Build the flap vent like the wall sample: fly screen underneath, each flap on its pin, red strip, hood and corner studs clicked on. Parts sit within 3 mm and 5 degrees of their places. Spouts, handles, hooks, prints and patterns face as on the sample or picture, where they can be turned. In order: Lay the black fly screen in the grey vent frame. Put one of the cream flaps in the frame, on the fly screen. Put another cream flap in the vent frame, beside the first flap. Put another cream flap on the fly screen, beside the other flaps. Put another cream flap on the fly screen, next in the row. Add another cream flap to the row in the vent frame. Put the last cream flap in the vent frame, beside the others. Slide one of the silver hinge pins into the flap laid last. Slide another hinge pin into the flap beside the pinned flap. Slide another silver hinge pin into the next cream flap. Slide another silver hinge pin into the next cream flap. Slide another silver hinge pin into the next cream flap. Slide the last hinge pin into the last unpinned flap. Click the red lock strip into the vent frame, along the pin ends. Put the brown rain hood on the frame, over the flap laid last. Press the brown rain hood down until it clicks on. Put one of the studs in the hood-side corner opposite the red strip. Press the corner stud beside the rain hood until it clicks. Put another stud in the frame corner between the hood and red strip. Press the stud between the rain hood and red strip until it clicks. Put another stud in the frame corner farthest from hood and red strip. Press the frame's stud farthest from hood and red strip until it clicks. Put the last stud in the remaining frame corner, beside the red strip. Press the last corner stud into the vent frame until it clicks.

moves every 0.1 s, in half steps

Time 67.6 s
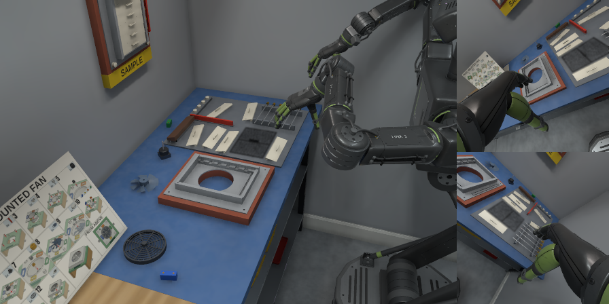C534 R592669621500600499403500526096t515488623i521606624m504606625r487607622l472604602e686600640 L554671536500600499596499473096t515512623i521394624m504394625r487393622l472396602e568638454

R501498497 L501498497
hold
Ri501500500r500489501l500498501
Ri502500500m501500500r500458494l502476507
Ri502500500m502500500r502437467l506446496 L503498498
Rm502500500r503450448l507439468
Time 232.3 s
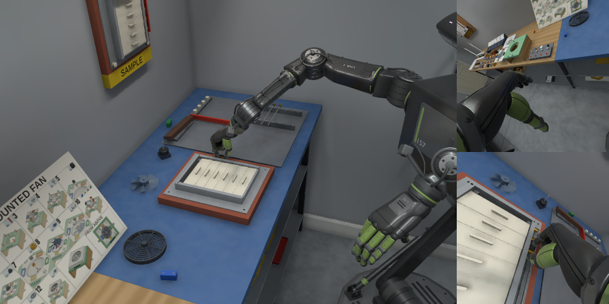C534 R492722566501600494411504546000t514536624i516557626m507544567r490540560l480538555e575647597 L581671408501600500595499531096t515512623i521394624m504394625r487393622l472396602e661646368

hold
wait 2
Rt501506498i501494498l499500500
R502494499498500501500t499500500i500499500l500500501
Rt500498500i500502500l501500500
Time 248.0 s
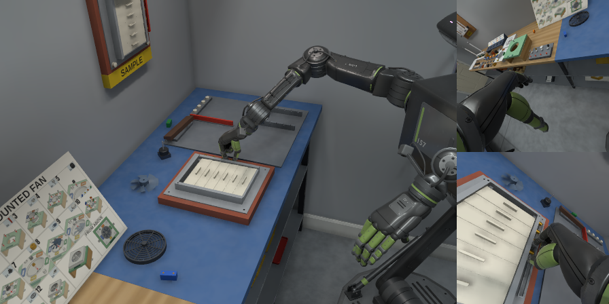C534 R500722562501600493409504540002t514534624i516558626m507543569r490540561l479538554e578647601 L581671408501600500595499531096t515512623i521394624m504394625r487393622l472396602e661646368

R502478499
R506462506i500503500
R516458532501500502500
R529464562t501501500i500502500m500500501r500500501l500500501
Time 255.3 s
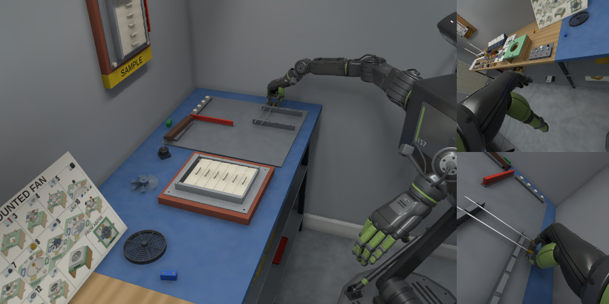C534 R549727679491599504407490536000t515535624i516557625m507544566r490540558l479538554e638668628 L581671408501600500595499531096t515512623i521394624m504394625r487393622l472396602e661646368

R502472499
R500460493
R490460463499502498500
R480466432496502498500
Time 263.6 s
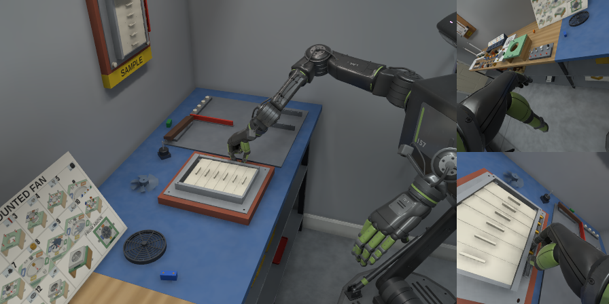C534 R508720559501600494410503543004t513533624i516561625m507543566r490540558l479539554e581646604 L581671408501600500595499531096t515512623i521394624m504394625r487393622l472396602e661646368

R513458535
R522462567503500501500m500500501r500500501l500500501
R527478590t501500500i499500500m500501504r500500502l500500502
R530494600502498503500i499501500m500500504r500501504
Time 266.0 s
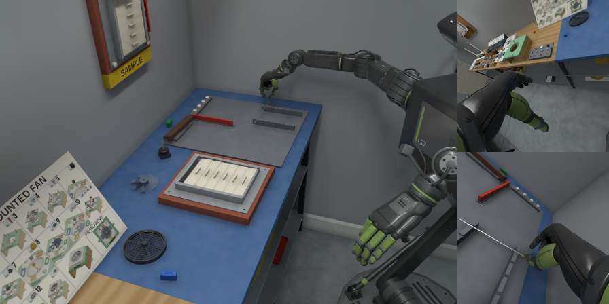C534 R542718679490599503408490537006t514532624i515562625m506544574r490541566l479539560e632664629 L581671408501600500595500531096t515512623i521394624m504394625r487393622l472396602e661646368

R504516514
R502502503
hold
hold
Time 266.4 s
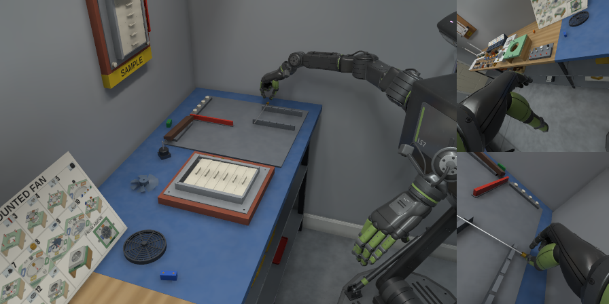C534 R542720681490599503408490537006t514532624i515562625m506544574r490541566l479539560e630664628 L581671408501600500595499531096t515512623i521394624m504394625r487393622l472396602e661646368

R501498497
hold
R499498496
R499500496
hold
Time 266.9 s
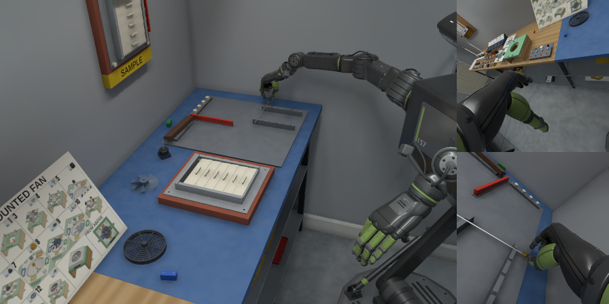C534 R542720681490599503408490537006t514532624i515562625m506544574r490541566l479539560e630664628 L581671408501600500595499531096t515512623i521394624m504394625r487393622l472396602e661646368

hold
R501496497
hold
R501504497
R502520499
R502528499
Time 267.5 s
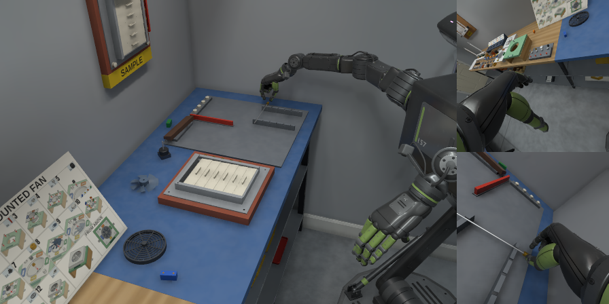C534 R542723681491599503408490537006t514532624i515562625m506544574r490541566l479539560e630665628 L581671408501600500595499531096t515512623i521394624m504394625r487393622l472396602e661646368

R500524500
R502514499
R501506497
R502502499
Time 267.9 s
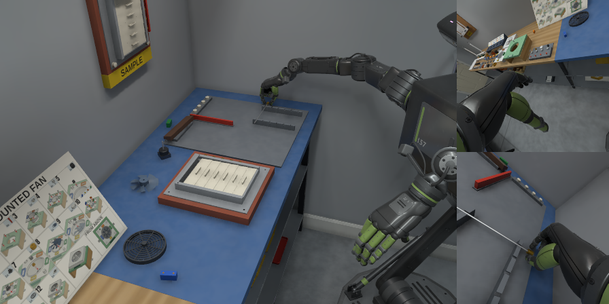C534 R542727681490599503408490537006t514532624i515562625m506544574r490541566l479539560e629666628 L581671408501600500595499531096t515512623i521394624m504394625r487393622l472396602e661646368

hold
hold
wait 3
R503496498
hold
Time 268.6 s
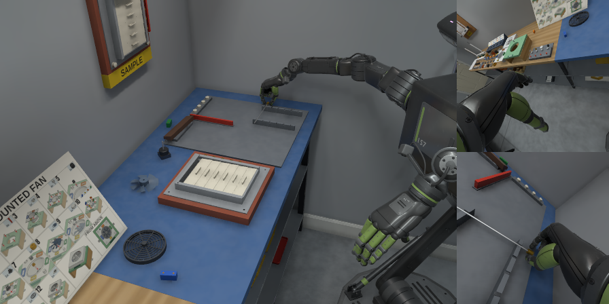C534 R542727681490599503408490537006t514532624i515562625m506544574r490541566l479539560e629666628 L581671408501600500595499531096t515512623i521394624m504394625r487393622l472396602e661646368

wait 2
Rt500505500i500496500
R500498500
Ri501496500
R502496499t500501500i500499500
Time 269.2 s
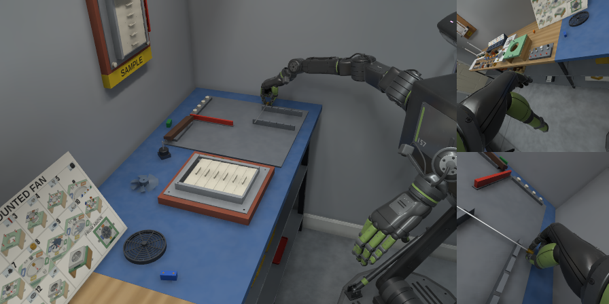C534 R543727681490599503408490537002t514535625i516559626m506544574r490541566l479539560e629666628 L581671408501600500595499531096t515512623i521394624m504394625r487393622l472396602e661646368

Rt501505498i501496498m500500499r500500499l500501499
Rt501510497i501491497m500500497r500500497l501500498
Rt502512496i502489496l501500497
Rm500500497r500500497l501500497
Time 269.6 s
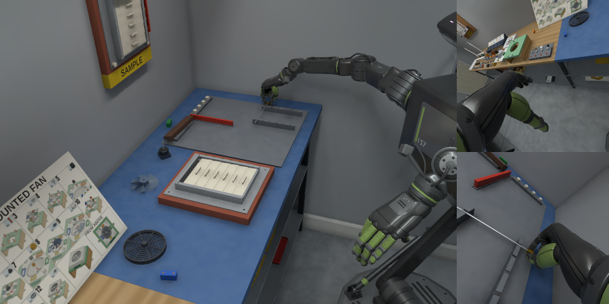C534 R543727682490599503408490537000t515536624i516558625m506544572r490540564l479539558e629666628 L581671408501600500595499531096t515512623i521394624m504394625r487393622l472396602e661646368

Rm500500497
Rt501510497r500500498l501499498
hold
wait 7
R501494497
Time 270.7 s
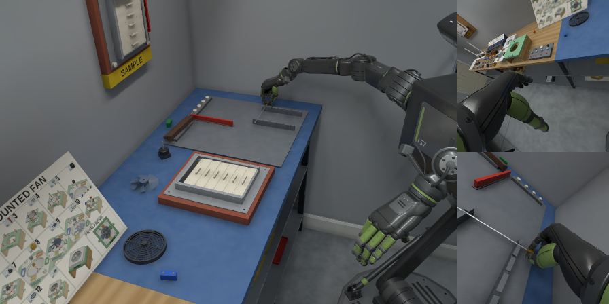C534 R543727682490599503408490537000t515536624i516558625m506544569r490540561l480538555e629666628 L581671408501600500595499531096t515512623i521394624m504394625r487393622l472396602e661646368

R501488497
R502474499
R501464494
R498460468499498498500
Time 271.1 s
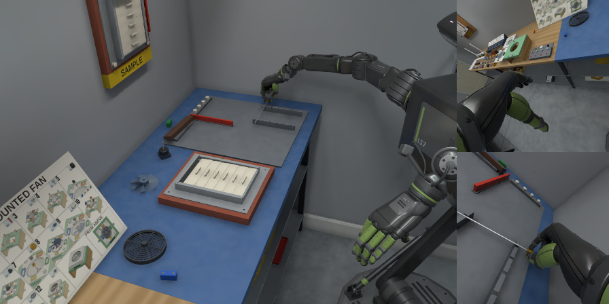C534 R543723681490599503408490537000t515536624i516558625m506544569r490540561l480538555e630665628 L581671408501600500595499531096t515512623i521394624m504394625r487393622l472396602e661646368

R497464440498500497500
R496474417498502497500
R495486405495502496500e534498501
R494492399495500496500
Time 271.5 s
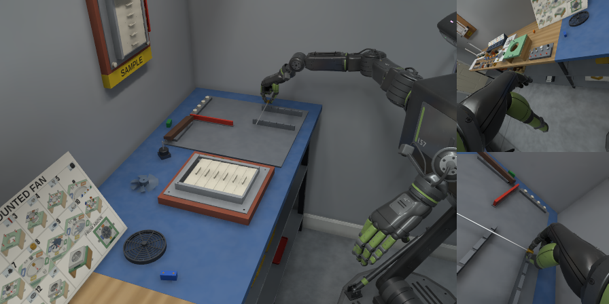C534 R542717668493600502408492537000t515536624i516558625m506544569r490540561l480538555e638663629 L581671408501600500595499531096t515512623i521394624m504394625r487393622l472396602e661646368

R491494398495500496500
R492494400495500496500
R494494399493502497500
R494494399492502495500e496498501
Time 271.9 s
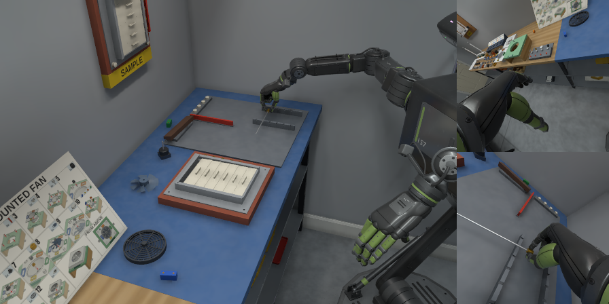C534 R540716643496600499408497538000t515536624i516558625m506544569r490540561l480538555e641661630 L581671408501600500595499531096t515512623i521394624m504394625r487393622l472396602e661646368

R492494400494500494500e486502500
R492494400495500496500e478500500
R492496403495500496500e477492501
R491500410e471494500
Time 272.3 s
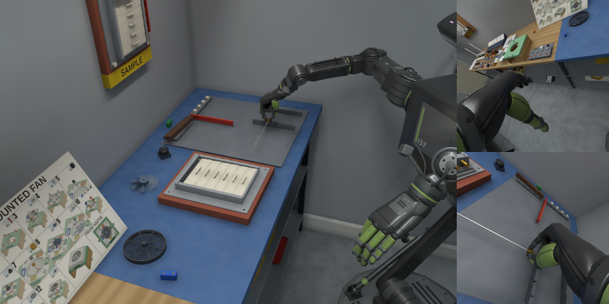C534 R539716622499600495408501539000t515536624i516558625m506544569r490540561l480538555e637661630 L581671408501600500595499531096t515512623i521394624m504394625r487393622l472396602e661646368

R488502419498502497500
R484508432
R482512443497500499500
R485508455
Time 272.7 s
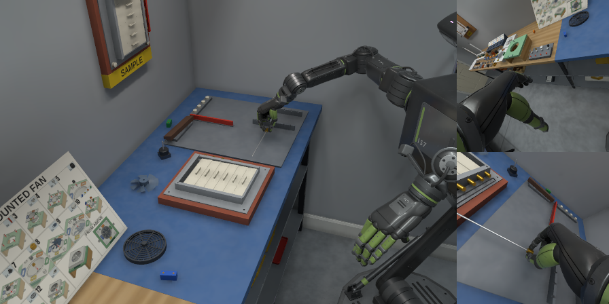C534 R536718606500600494408503540000t515536624i516558625m506544569r490540561l480538555e629658629 L581671408501600500595499531096t515512623i521394624m504394625r487393622l472396602e661646368

R490502466
R495498482
hold
hold
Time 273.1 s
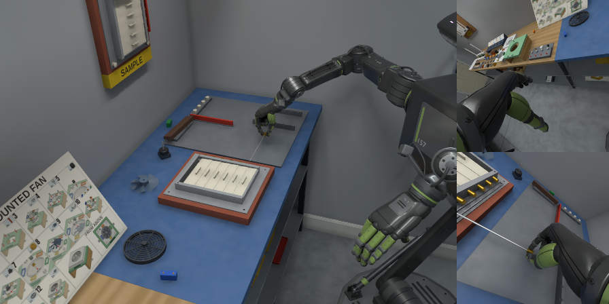C534 R534718602500600493408503539000t515536624i516558625m506544569r490540561l480538555e625657629 L581671408501600500595499531096t515512623i521394624m504394625r487393622l472396602e661646368

hold
hold
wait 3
R501506497
R498512494502502499500
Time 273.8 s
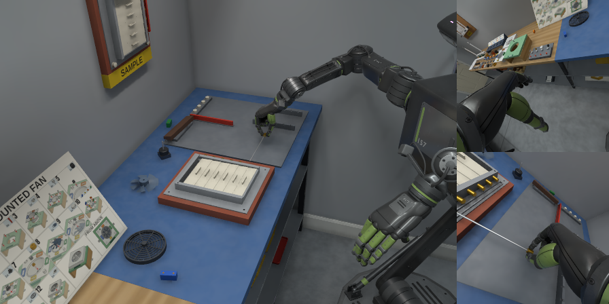C534 R534719602501600493408503540000t515536624i516558625m506544569r490540561l480538555e625657629 L581671408501600500595499531096t515512623i521394624m504394625r487393622l472396602e661646368

R496512491
R497510488
R498506489
R500502493
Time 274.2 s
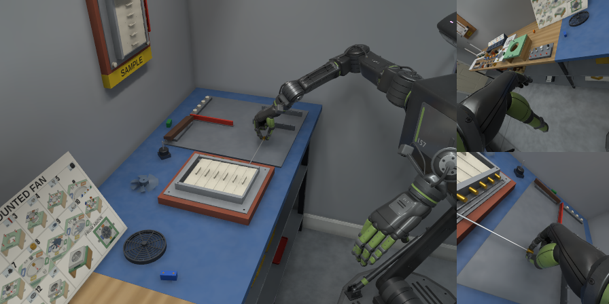C534 R533722600501600494408503540000t515536624i516558625m506544569r490540561l480538555e622656628 L581671408501600500595499531096t515512623i521394624m504394625r487393622l472396602e661646368

R499498496
hold
R501496497
hold
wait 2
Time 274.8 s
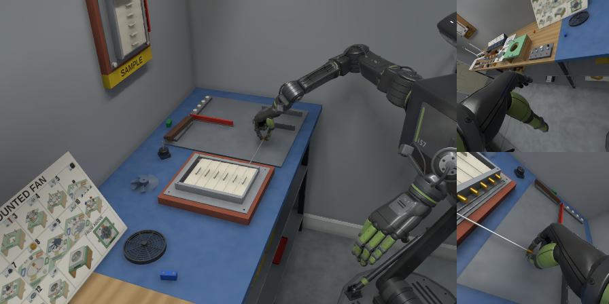C534 R533722599501600494408503540000t515536624i516558625m506544569r490540561l480538555e621656628 L581671408501600500595499531096t515512623i521394624m504394625r487393622l472396602e661646368

R499496496
R497494492
R498494489
R499496491
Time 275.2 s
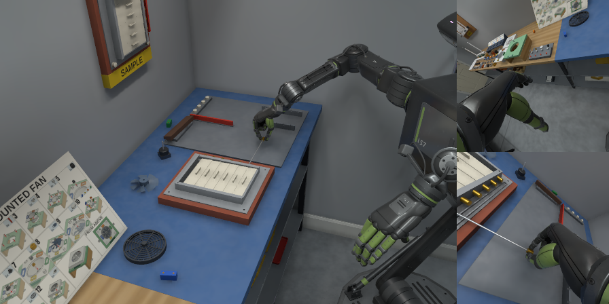C534 R532721598501600494408503540000t515536624i516558625m506544569r490540561l480538555e620656628 L581671408501600500595499531096t515512623i521394624m504394625r487393622l472396602e661646368

R500498493
R498498494
R499498496
hold
hold
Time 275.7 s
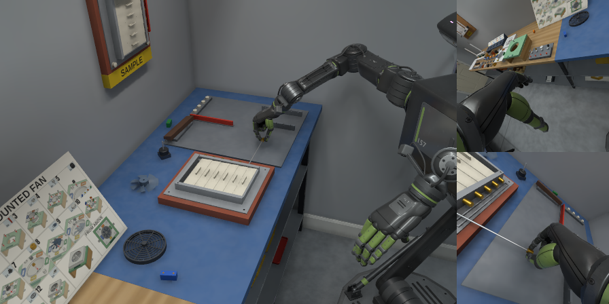C534 R532721597501600494409503540000t515536624i516558625m506544569r490540561l480538555e619655627 L581671408501600500595499531096t515512623i521394624m504394625r487393622l472396602e661646368

R501498494498502501500
R500500488
R496500483
R495498484
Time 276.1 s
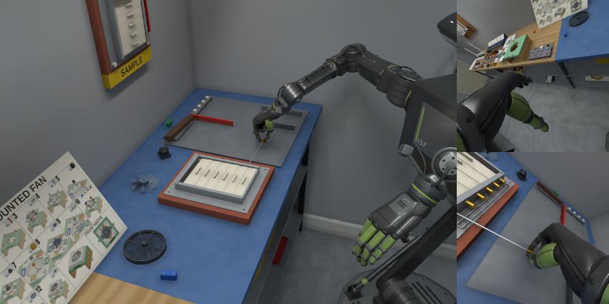C534 R531722595500600493409503541000t515536624i516558625m506544569r490540561l480538555e618655627 L581671408501600500595499531096t515512623i521394624m504394625r487393622l472396602e661646368

hold
R501498497
hold
hold
R495496482
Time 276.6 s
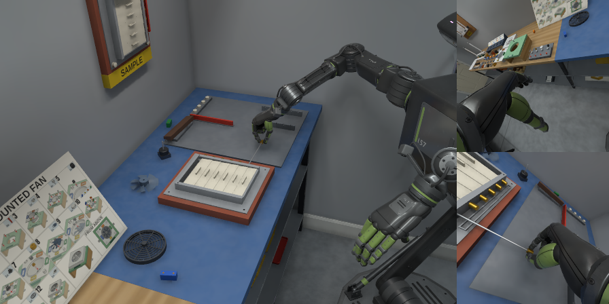C534 R531722594500600493409503541000t515536624i516558625m506544569r490540561l480538555e617655627 L581671408501600500595499531096t515512623i521394624m504394625r487393622l472396602e661646368

R488496463
R479498442
R474498427
R471496419
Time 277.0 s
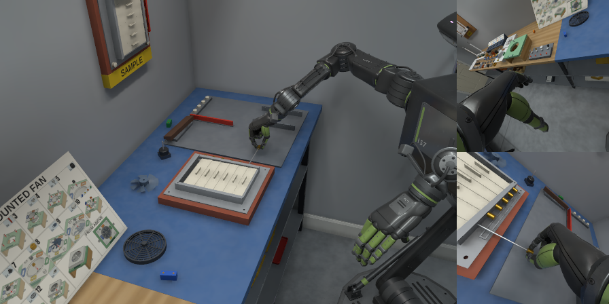C534 R526722582501600493409503541000t515536624i516558625m506544569r490540561l480538555e606652623 L581671408501600500595499531096t515512623i521394624m504394625r487393622l472396602e661646368

R470496417e428476459
R470498421
R472496428
R481498441
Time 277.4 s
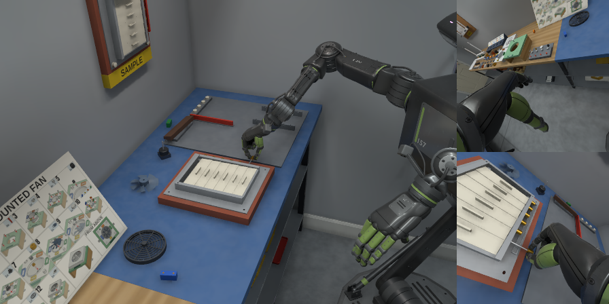C534 R519722565501600493409503541000t515536624i516558625m506544569r490540561l480538555e590648613 L581671408501600500595499531096t515512623i521394624m504394625r487393622l472396602e661646368

R487496458
R491496472498500501500
R493498478
R496498483
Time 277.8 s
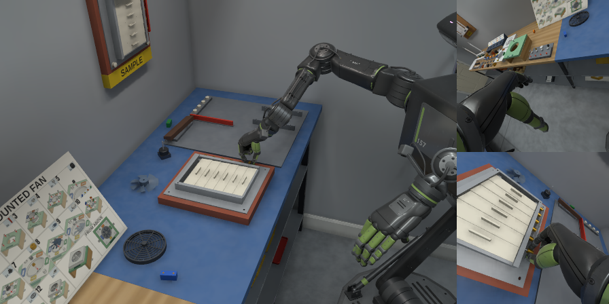C534 R517722558500600493409503541000t515536624i516558625m506544569r490540561l480538555e585647608 L581671408501600500595499531096t515512623i521394624m504394625r487393622l472396602e661646368

R497496488
R497496492
R498498494
hold
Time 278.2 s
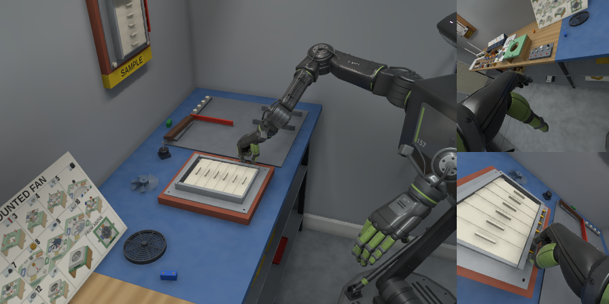C534 R516722556500600493409503541000t514536624i516558625m506544569r490540561l480538555e583647607 L581671408501600500595499531096t515512623i521394624m504394625r487393622l472396602e661646368

hold
hold
Rt501508498i501492498l500500499 L509498499
Rt500503499i500497499l500500499 L516496499
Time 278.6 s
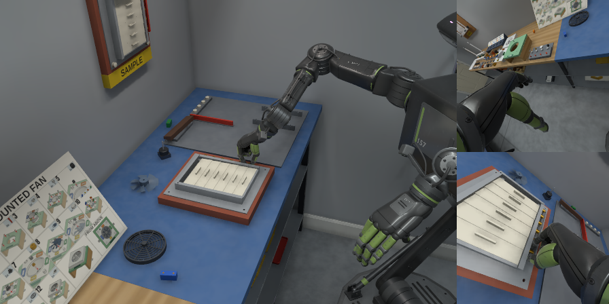C534 R516722556500600493409503541000t514536624i516558625m506544569r490540561l479538555e583647607 L582671408501600500595499531096t515512623i521394624m504394625r487393622l472396602e661646368

R503496498t500499500i500501500l500500501 L528492496
R503494498t500497500i500503500l500500501 L540488495
R502482499t501498500i500502500 L550486496
R502468499 L557484496
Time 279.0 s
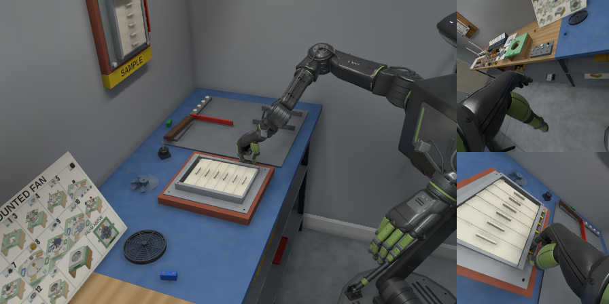C534 R516719556500600493409503541004t514534624i516561625m506544569r490540561l479538555e583647607 L590669407500600500595500531096t515512623i521394624m504394625r487393622l472396602e668646368

R503446501e509480506 L563484495
R503430501 L566484495
R501416502t500499500m500500502r500500502l500500501 L566484495
R501412502502500499500l501500502 L562484496
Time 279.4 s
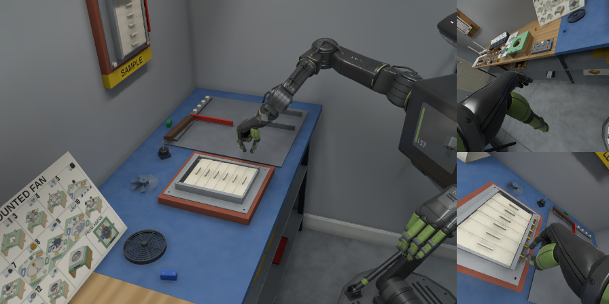C534 R516704556500600493409503541004t514533624i516561625m507544570r490540562l479538556e586642609 L604666406500600500595500531096t515512623i521394624m504394625r487393622l472396602e681646368

R503416501m500500502r500500503 L551486498
R502424499t501499500m500500502 L541488497
R500442500i500501500m500500502r500500502l500500501e504478499 L529492498
R500460500i499501500m500500502r500500502 L521494499
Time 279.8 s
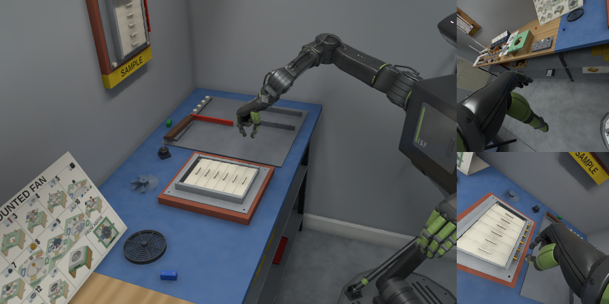C534 R516689556500600493409503541006t515532624i516562625m507544573r490540565l479538558e587638609 L612664406500600500595500531096t515512623i521394624m504394625r487393622l472396602e690647369

R500478500m500500502
Rl500501501
hold
hold
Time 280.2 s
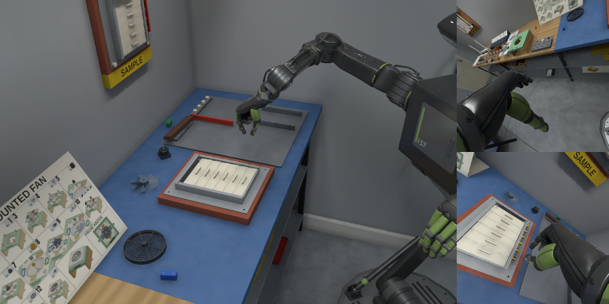C534 R516688556501600493409503541006t515532624i515562625m507544574r490540566l479539559e587637609 L613664406501600500595499531096t515512623i521394624m504394625r487393622l472396602e691647369

Rl500501501
hold
Rl500500501 B501497502
B506487507
B512473515
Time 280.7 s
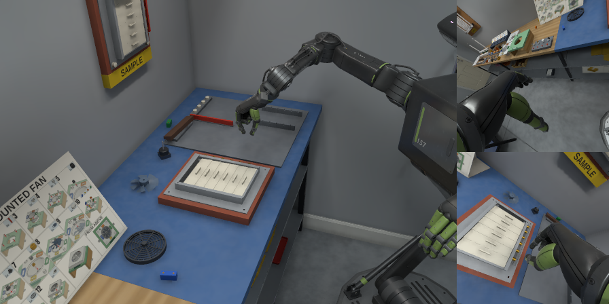C534 R515687555500600494408503540006t515532624i515562625m507544574r490540566l479539560e585637610 L613664406500600501595500532096t515512623i521394624m504394625r487393622l472396602e690647371

B518461521
B523453526
B525448528
R498500497500498500500 B525448529
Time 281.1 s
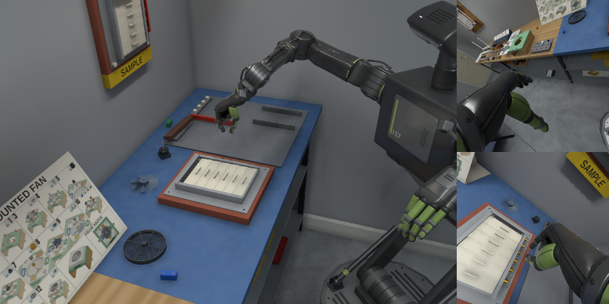C534 R495688561501600493406503533006t515532624i515562625m507544574r490540566l478539560e562637619 L604663419501600500592500538096t515512623i521394624m504394625r487393622l472396602e684647388

B522452526
B518461522
L508500495 B513473516
B507486508
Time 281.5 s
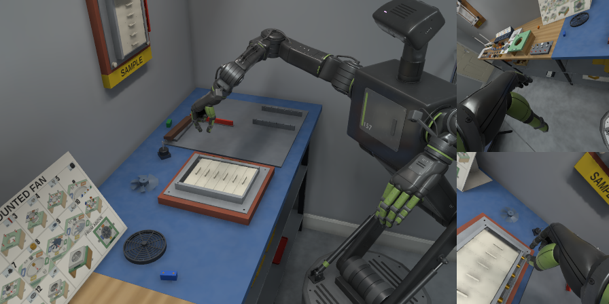C534 R477689563502600493403504526006t515532624i515562625m507544574r490540566l478539560e541637626 L596663429501600500589499545096t515512623i521394624m504394625r487393622l472396602e680647404

hold
hold
hold
hold
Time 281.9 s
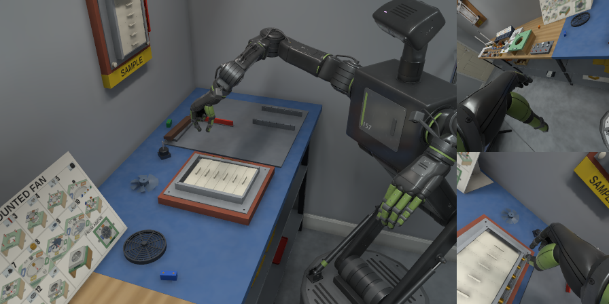C534 R478687562501600494403503526006t515532624i515562625m507544574r490540566l479539560e540637626 L597664428500600500589500545096t515512623i521394624m504394625r487393622l472396602e679647405

hold
hold
hold
hold
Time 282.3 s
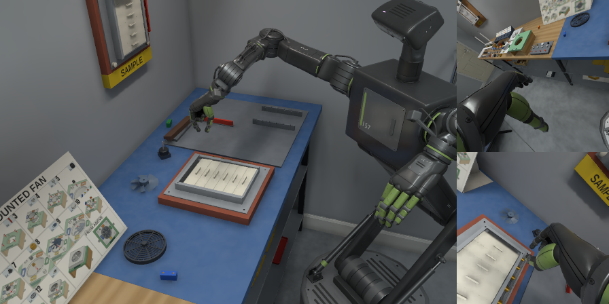C534 R477688562502600493403503526006t515532624i515562625m507544574r490540566l478539560e540637626 L596664429501600500589499545096t515512623i521394624m504394625r487393622l472396602e679647405

hold
R503502501 L503504501
R501516502e500518500 L501516502e500518500
R501532502e500536500 L501532502e497536499
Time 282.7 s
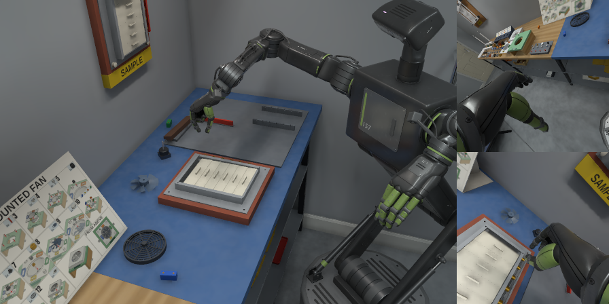C534 R477690562501600493403503526006t515532624i515562625m507544574r490540566l478539560e540639626 L596665429500600500589500545096t515512623i521394624m504394625r487393622l472396602e679649405

R501546502e500546500 L502544499e500546500
R500550500e500546500 L502550499e506546501
R502548499e500544500 L502548499e504544502
R502544499e500544500 L501544502e503542501
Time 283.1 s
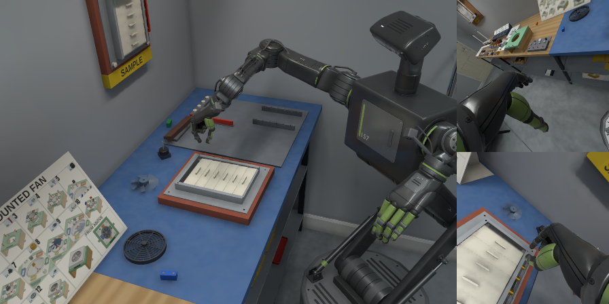C534 R477701562501600493403503526006t515532624i515562625m507544574r490540566l478539560e540649626 L596676429501600500589499545096t515512623i521394624m504394625r487393622l472396602e680659405

R502538499e500542500 L501538502e500540500
R501538502e500542500 L500538500e500542500
R501534502e500540500 L500534500e496542498
R501522502e500532500 L500522500e493534497
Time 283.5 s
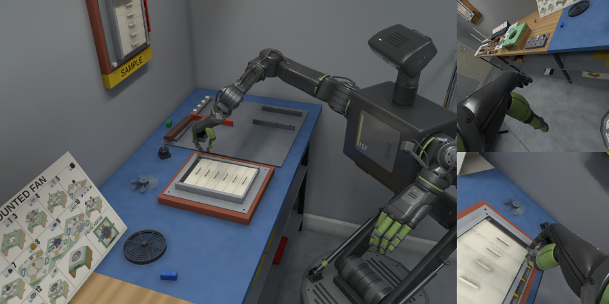C534 R477709562501600494403503526006t515532624i515562625m507544574r490540566l478539560e540658626 L596685429500600500589500545096t515512623i521394624m504394625r487393622l472396602e679668405

R500506500 Le494516499
hold
hold
hold
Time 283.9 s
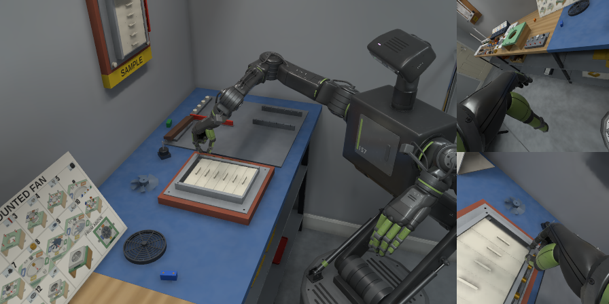C534 R477710562501600493403503526006t515532624i515562625m507544574r490540566l478539560e540660626 L596686429500600500589500545096t515512623i521394624m504394625r487393622l472396602e679670405

hold
R502500518503490501500t500499500 L503500501
R503502541504480502500
R503502570504468502500 L501498502
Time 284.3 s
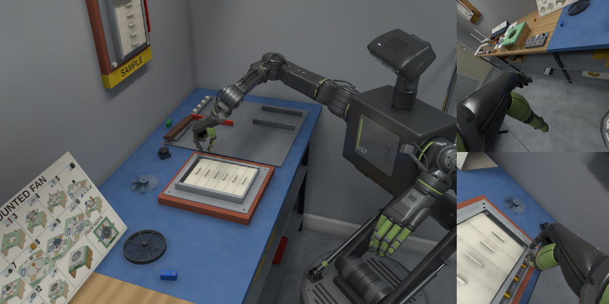C534 R478711568501600496401502516007t515531624i515562625m507544574r490540566l479539560e543662630 L596686429501600500589499545096t515512623i521394624m504394625r487393622l472396602e679670405

R504502590507458503500
R506504604508452505500
R507506605509448506500
R507506605509448506500
